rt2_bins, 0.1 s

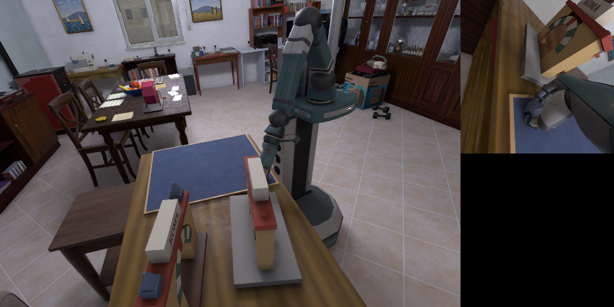R 272 -480 26, -12 -9 -99, 56 -83 1, 28, tips 15 24 124, 21 67 126, 4 66 125. Base. Camera 861 -870 589, -78 34 -53, 45 89 -9

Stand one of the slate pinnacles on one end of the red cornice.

0 128 128 129 128 128 128 226 128 131 127 128 126 127 128 127 128 128 128 128
